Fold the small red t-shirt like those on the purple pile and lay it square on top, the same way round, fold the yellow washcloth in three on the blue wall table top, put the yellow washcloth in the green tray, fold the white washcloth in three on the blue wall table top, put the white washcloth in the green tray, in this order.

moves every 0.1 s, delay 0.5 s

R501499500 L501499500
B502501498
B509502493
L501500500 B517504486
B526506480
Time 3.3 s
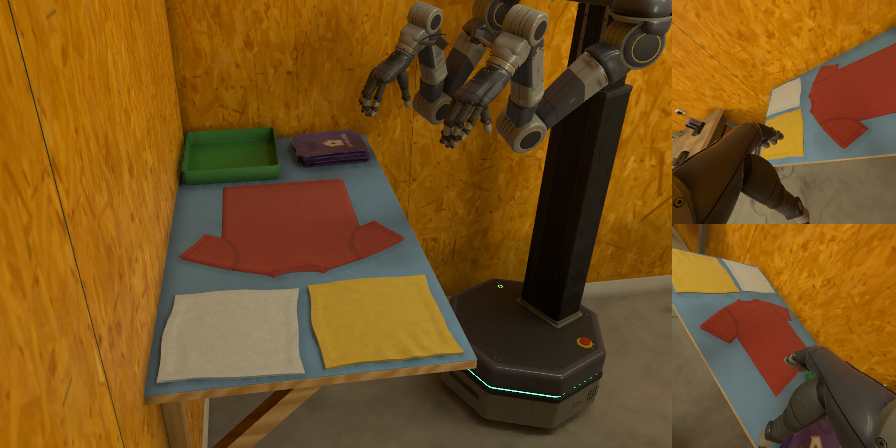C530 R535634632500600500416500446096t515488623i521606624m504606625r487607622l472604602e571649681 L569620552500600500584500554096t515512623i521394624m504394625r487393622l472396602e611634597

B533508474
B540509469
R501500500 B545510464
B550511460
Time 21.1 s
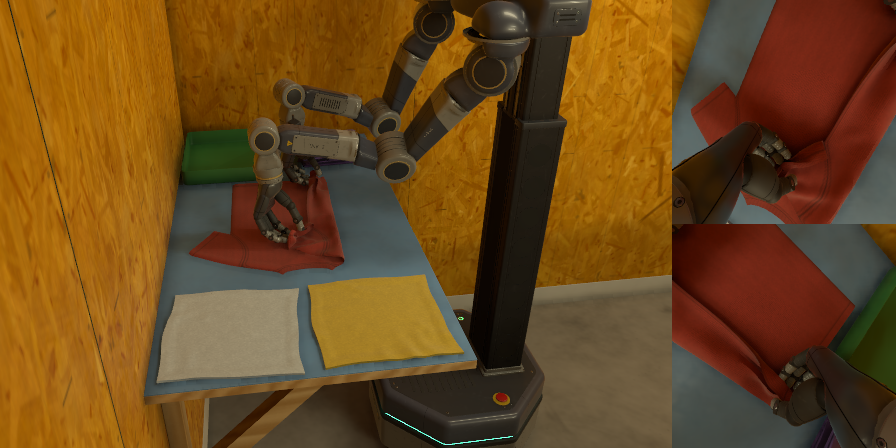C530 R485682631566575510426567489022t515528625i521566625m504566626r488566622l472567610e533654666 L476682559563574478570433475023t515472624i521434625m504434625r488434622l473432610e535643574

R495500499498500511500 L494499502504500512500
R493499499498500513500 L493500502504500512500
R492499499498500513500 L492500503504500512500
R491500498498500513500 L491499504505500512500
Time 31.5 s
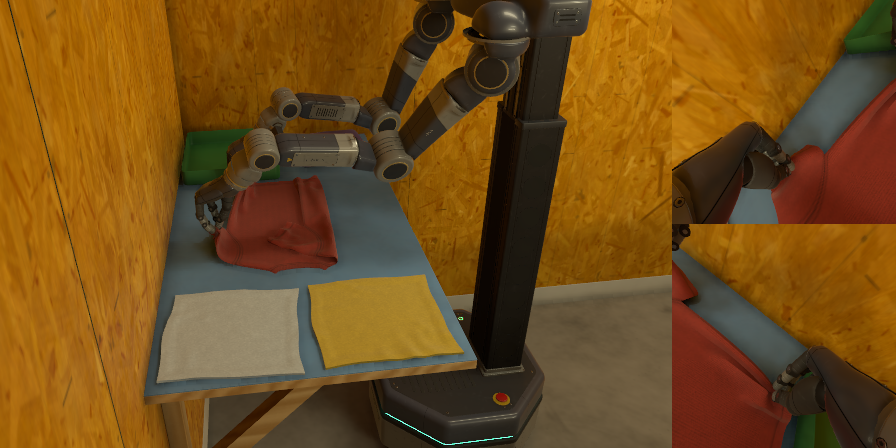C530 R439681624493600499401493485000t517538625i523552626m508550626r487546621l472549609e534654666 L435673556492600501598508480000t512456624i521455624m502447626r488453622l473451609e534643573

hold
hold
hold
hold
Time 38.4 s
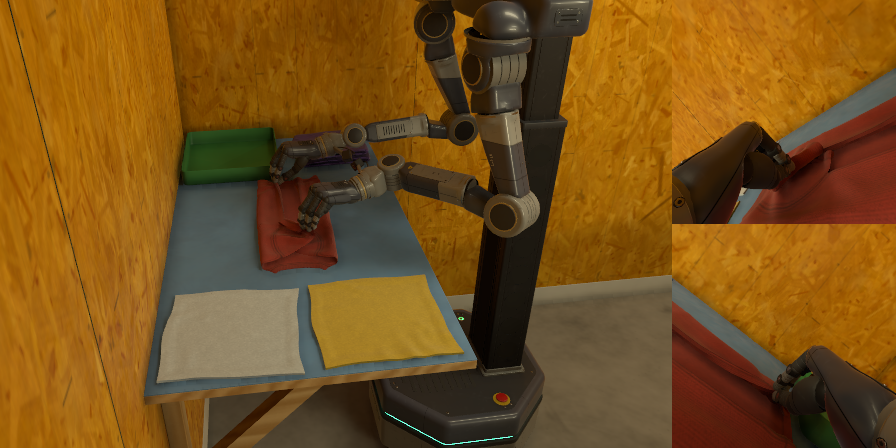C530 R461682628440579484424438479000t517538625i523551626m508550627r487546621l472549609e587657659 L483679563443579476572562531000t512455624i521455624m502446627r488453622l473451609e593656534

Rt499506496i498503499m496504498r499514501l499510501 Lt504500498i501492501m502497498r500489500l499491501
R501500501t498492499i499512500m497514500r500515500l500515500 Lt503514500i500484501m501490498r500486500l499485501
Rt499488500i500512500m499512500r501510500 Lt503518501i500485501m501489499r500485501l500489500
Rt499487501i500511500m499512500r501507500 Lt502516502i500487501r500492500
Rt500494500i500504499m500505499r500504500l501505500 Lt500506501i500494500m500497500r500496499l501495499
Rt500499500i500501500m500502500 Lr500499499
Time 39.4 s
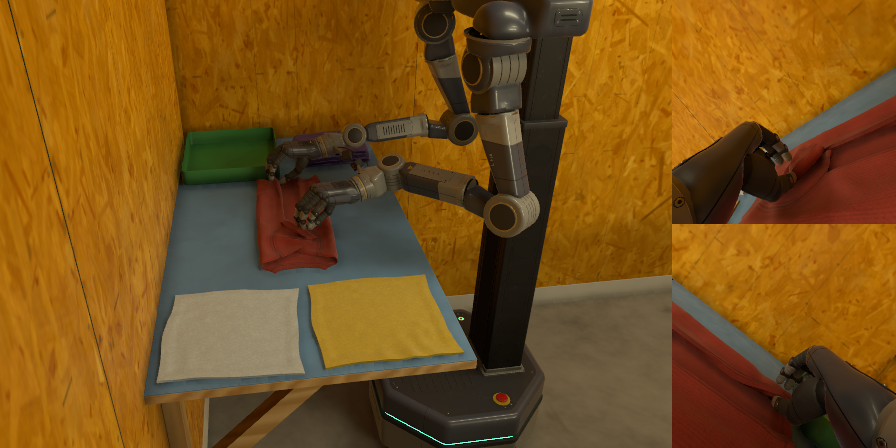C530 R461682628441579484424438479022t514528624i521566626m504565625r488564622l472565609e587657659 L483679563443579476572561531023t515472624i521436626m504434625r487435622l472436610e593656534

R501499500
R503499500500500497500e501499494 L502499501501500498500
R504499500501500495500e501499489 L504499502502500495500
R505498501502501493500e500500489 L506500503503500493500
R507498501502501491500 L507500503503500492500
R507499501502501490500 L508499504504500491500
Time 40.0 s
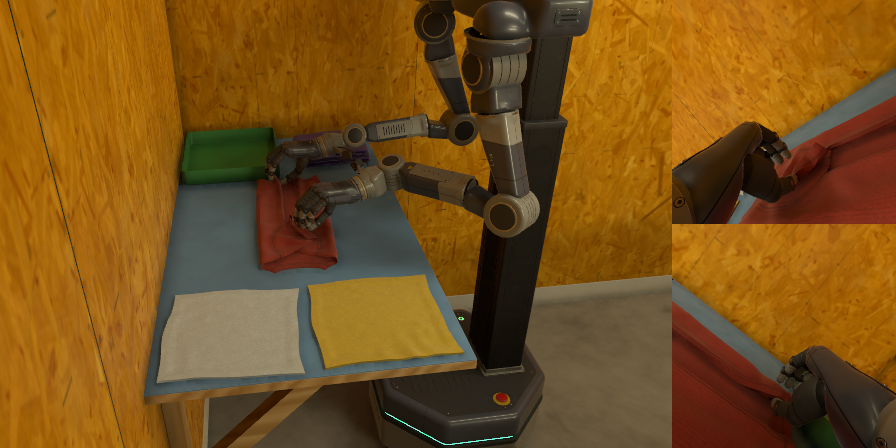C530 R461682628441579484424438479023t515528624i521565625m504566625r488566622l473568609e587657659 L483679563443579476572561531023t515472625i521435625m504435625r487434621l473432609e593656534

R508499501503502490500 L509499504504500490500
R508498501503502489500 L509499504504501489500
R508498501503502488500 L510499505504501489500
R509498501503502488500 L511498506505502489500
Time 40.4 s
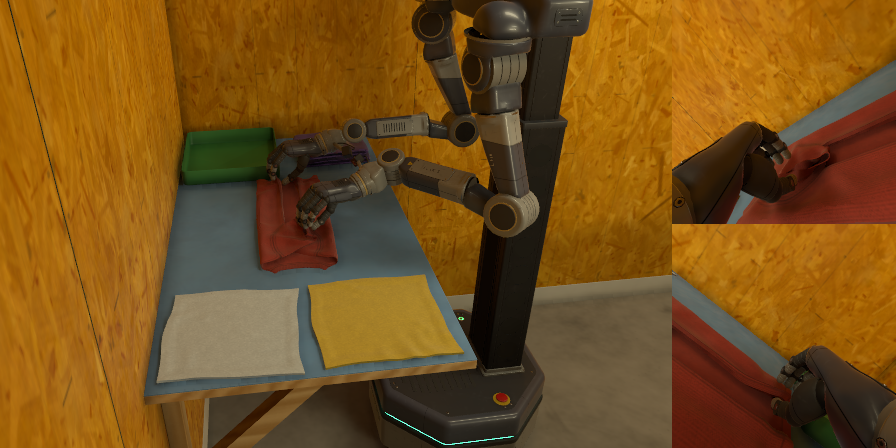C530 R464682628451586487417449479023t515528624i521565625m504566625r488566622l473568609e587657655 L486679565453586480579551534023t515472625i521435625m504435625r487434621l473432609e593656535

R509497502502502488500 L511498505505502488500
R509496501502503488500 L510498504504502488500
R510495501503503489500 L510496503504503489500
R511490500502502491500 L509491500503507491500
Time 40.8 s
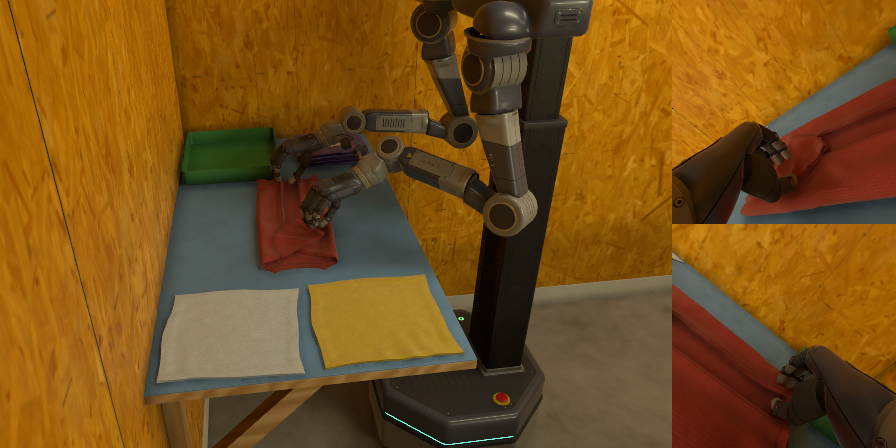C530 R468682629466594493408466479022t515528624i521565625m504566625r488566622l473568609e584658655 L491680567468594487587535536023t515472625i521435625m504435625r487434621l473432609e593657537

R511484499501502493500 L509485497502510493500
R510478499501501494500 L510479494502510494500
R510475498501501494500 L509475493501509495500
R509475498501501495500 L508475493501508496500
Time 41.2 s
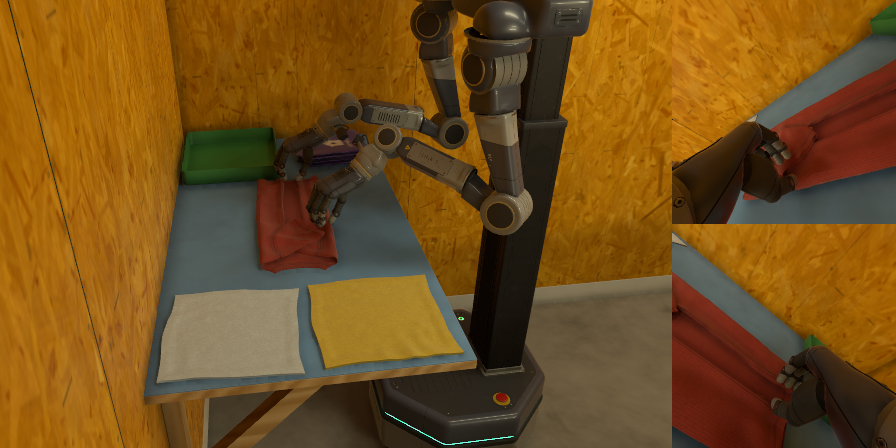C530 R472680629481598497403481482022t515528624i521565625m504566625r488566622l473568609e578660658 L495679569482598493592519534023t515472625i521435625m504435625r487434621l473432609e592658541

R507478499501501496500 L507479493501507496500
R505487499 L504487495
R502495500500500499500
hold
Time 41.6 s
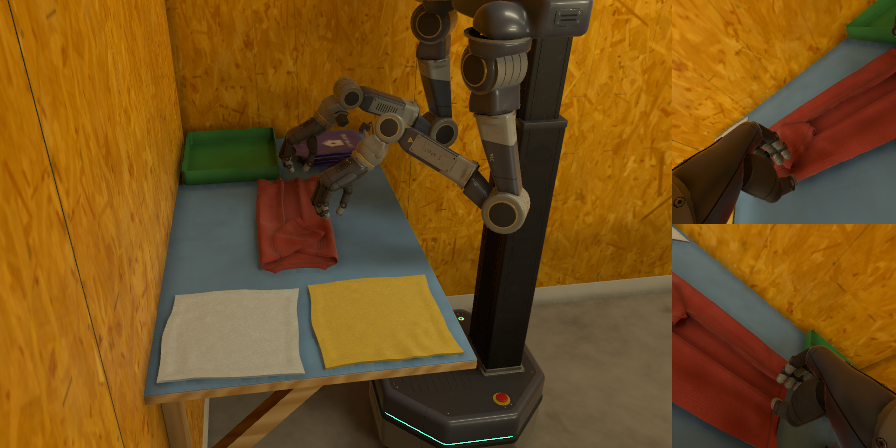C530 R477670629492600499402492485022t515528624i521565625m504566625r488566622l473568609e569661662 L500669566492600498598508519023t515472625i521435625m504435625r487434621l473432609e592659544

hold
hold
R501500500
R500500496500498500500t500492500i500509500m500508500r500509500l500508500 L501500499500502500500t500508500i500491500m500491500r500491500l500491500
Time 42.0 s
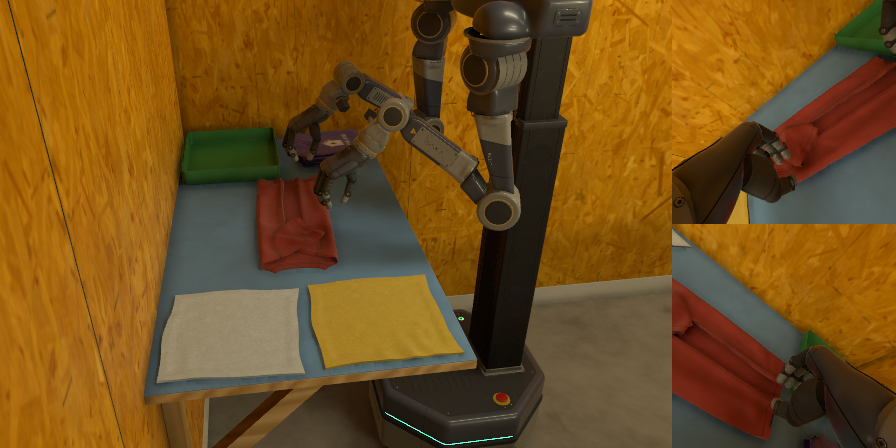C530 R479665629495600500401495485022t515528624i521565625m504566625r488566622l473568609e563661664 L501664565495600499599505515023t515472625i521435625m504435625r487434621l473432609e590660548

R497499490500495500500t500489500i500511500m500511500r500510500l500511500 L501500495500505500500t500511500i500489500m500489500r500489500l500489500
R495498484500493499500r500509500 L501499491500507500500t500509500
R494498480500491499500 L501499490500508500500
R494498477500490500500 L500500490500509500500
R494498475500489500500e473494508 L501500489500511500500e503499498
R493498473500489499500e469492507 L501500488500512501500
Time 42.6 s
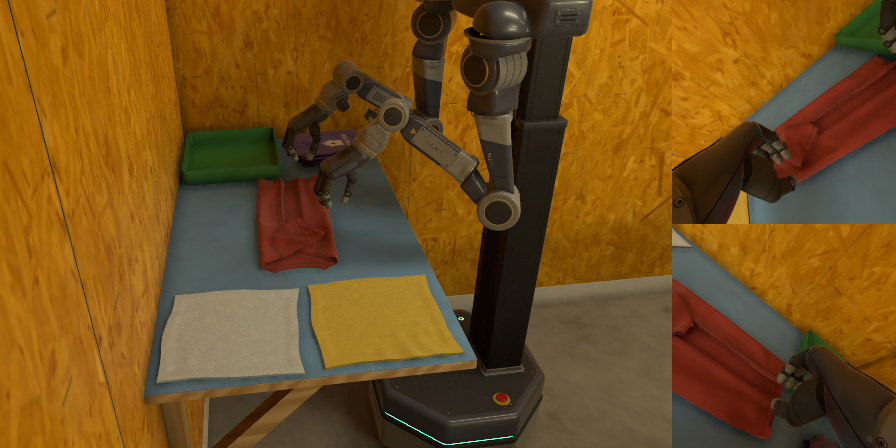C530 R478665626495600499402495482036t515522624i521572625m504572625r488573622l473575609e560660665 L501665564495600500599505511036t515479625i521427625m504427625r487427622l472425609e591660548

R493498472501488499500 L500500489500512501500
R493498469500487499500 L500501488500512500500
R493499467500486499500 L500501488500513499500
R494499466500486499500 L500500488500514500500
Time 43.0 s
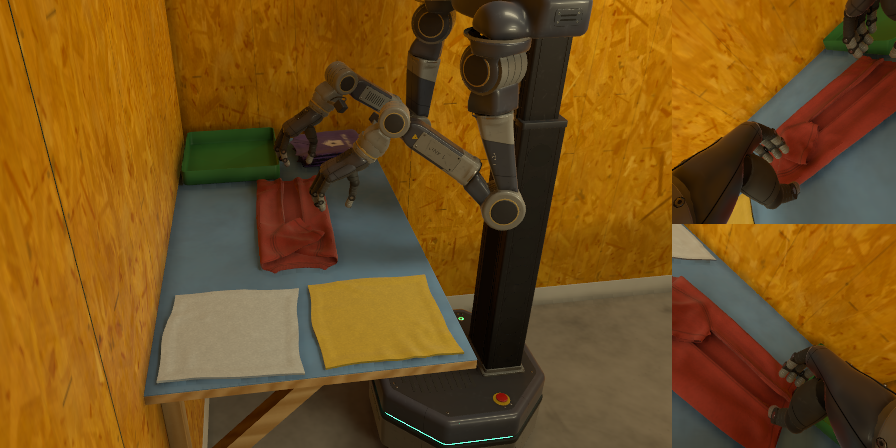C530 R475665616496600499406496467044t515517624i521576625m504577625r487577622l473579609e550659668 L501665559495600500600505497044t515483625i521424625m504424625r487423621l472422609e592659548

R494499465500485499500 L500500488500515500500
R494499463500485499500 L501501488500515500500
R494499462500485500500 L500502490499515500500
R495500460500485500500 L499502490499515500500
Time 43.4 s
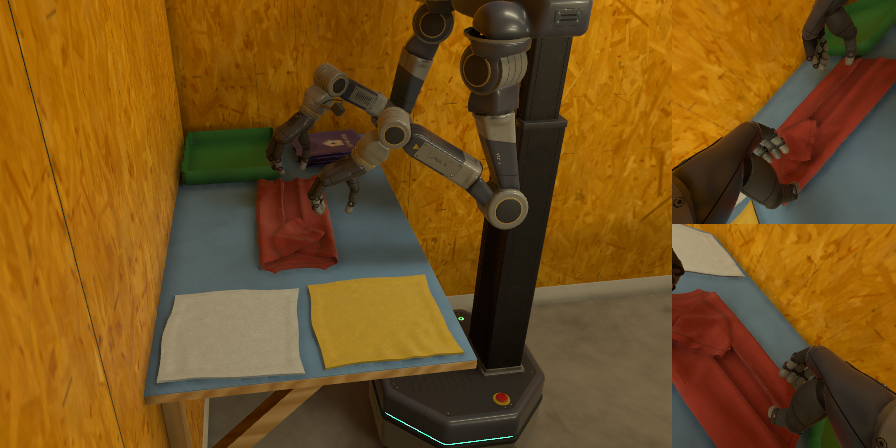C530 R472664604498600500413498452044t515517624i521576625m504577625r487577622l473579609e536654668 L501665554495600501598505480044t515483625i521424625m504424625r487423621l472422609e590660552

R496500458500485500500 L499501490500515500500
R496501458500485500500 L499501491500515500500
R497502458500485500500 L499502491500515501500
R498503459500486500500 L499502491501514501500
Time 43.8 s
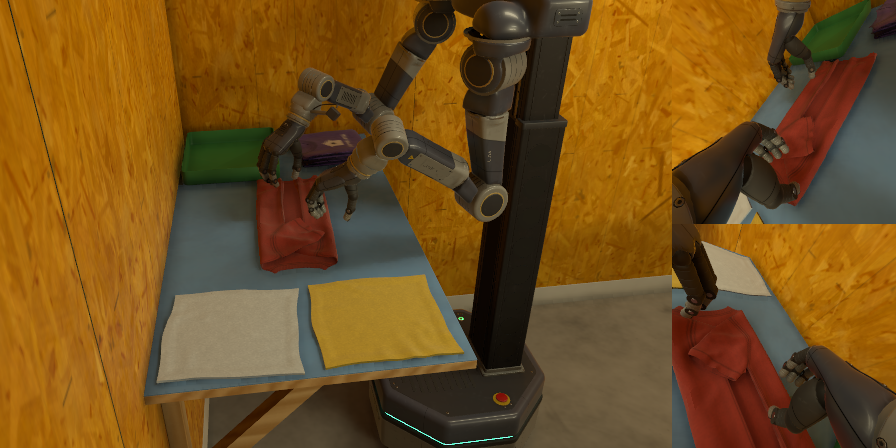C530 R468664586500600501428501431044t515517624i521576625m504577625r487577622l473579609e523648663 L500666549495600503589506456044t515483625i521424625m504424625r487423621l472422609e578660564

R498503460499486500500e484479474 L499502492501514501500e480496491
R499503462499486500500 L499503493500514501500e494501478
R499504466500487500500 L499505494500513500500e504504470
R500505469500488500500 L500507495501512500500e506504471
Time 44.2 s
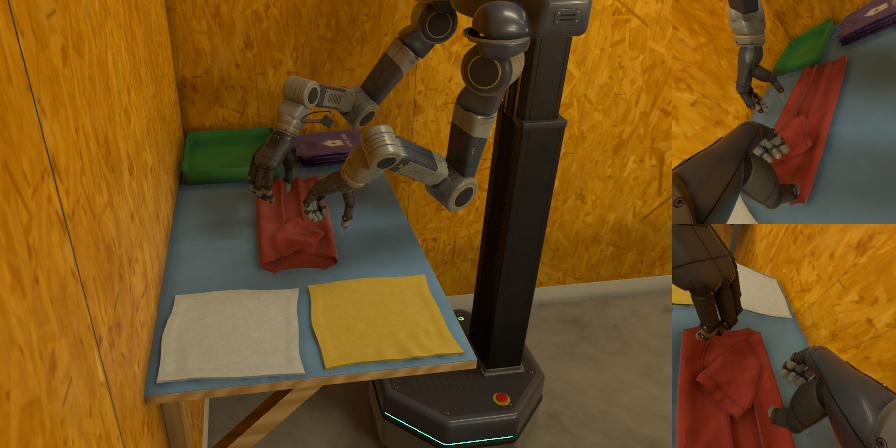C530 R467665570501600502444502417044t515517624i521576625m504577625r487577622l473579609e513639653 L499666545495600504579506438044t515483625i521424625m504424625r487423621l472422609e563658569

R501507473500488500500 L500507496501511501500e505502476
R501512477499489501500 L500509498501511501500e503500483
R501517480499491501500 L499513499500510500500e500499491
R501520483500492500500 L499516500500509500500e498500496
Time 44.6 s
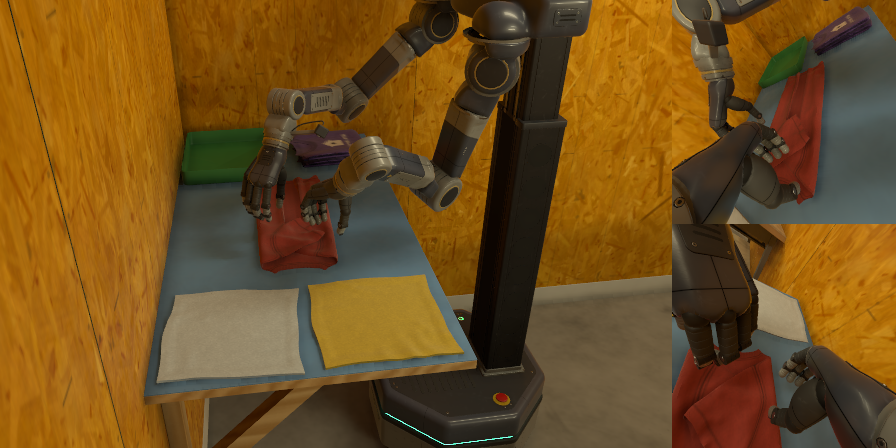C530 R466667552501600503463503407044t515517624i521576625m504577625r487577622l473579609e507630641 L498668541495600506563508423044t515483625i521424625m504424625r487423621l472422609e559658561

R501519486500493500500 L500518500500508500500
R502514491499495501500 L500514500500505501500
R502506497 L500506501500502501500
hold
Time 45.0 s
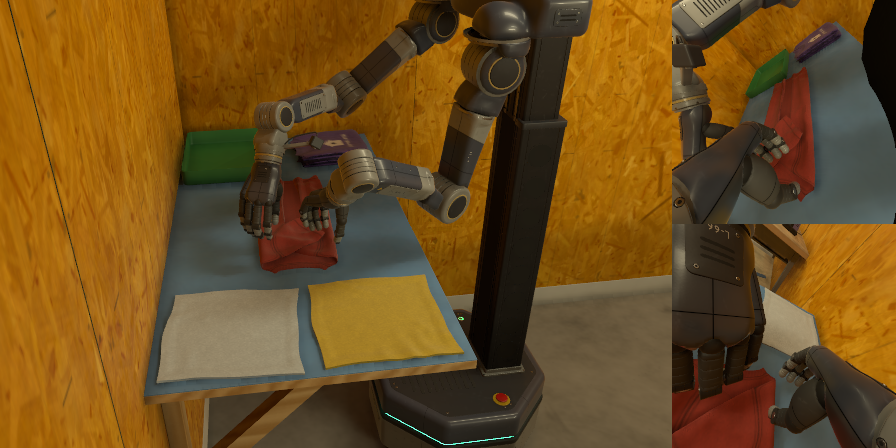C530 R466672540501600504480504402044t515517624i521576625m504577625r487577622l473579609e508623629 L498672539496600508549509413044t515483625i521424625m504424625r487423621l472422609e561658553

hold
L501499501
hold
hold
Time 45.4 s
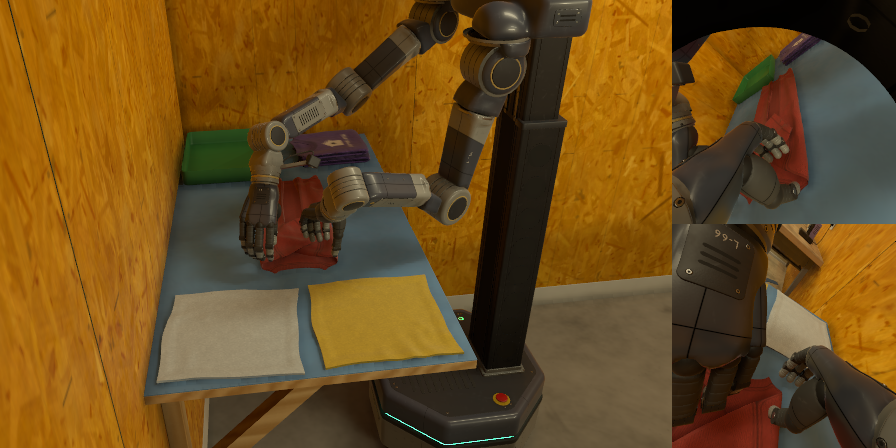C530 R466679534500600504489504401044t515517624i521576625m504577625r487577622l473579609e510620621 L497679539496600509540509409044t515483625i521424625m504424625r487423621l472422609e561658553

R501499502
hold
hold
hold
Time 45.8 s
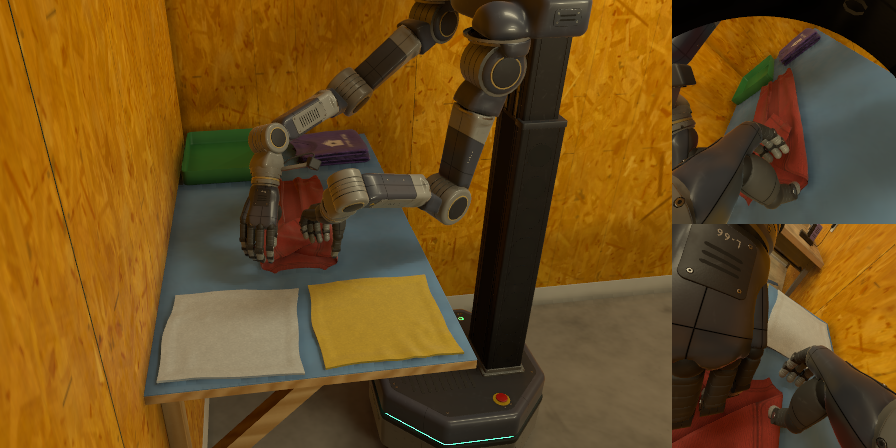C530 R466679534500600503489503401044t515517624i521576625m504577625r487577622l473579609e510620622 L497679539496600509540509409044t515483625i521424625m504424625r487423621l472422609e561658553

R502502502 L500502501499500500500
R502505502 L499506500
R502508501499500500500 L498508500499500499500
R502509501 L498509500
R502510501499500500500 L499510501499500500500
